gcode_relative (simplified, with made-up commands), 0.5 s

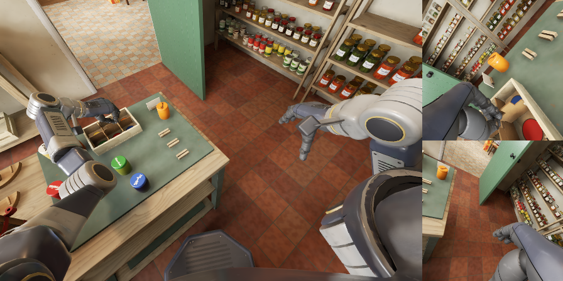R 329 -274 1049, 0 0 -100, 100 0 0, 96, tips 15 -12 123, 21 106 124, 4 106 125, -13 107 122, -28 104 102. L 656 296 862, 25 -2 -97, -48 87 -14, 0, tips 15 -40 124, 23 -49 125, 6 -50 125, -10 -41 61, -21 -40 55. Base. Camera 103 -14 1429, 55 -10 -83, -18 -98 0

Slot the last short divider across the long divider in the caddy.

T1 G91 G1 X-0.1 Y-0.7 Z-0.1
T2 G91 G1 X-0.3 Y-0.4 Z-12.7
T2 M100 (thumb) 2.9 -22.8 -11.2
T2 M100 (index) -3.0 10.6 -6.1
T2 M100 (middle) -1.7 10.2 -6.2
T2 M100 (ring) 0.1 -1.1 -2.1
T2 M100 (little) -0.3 -1.0 -1.9
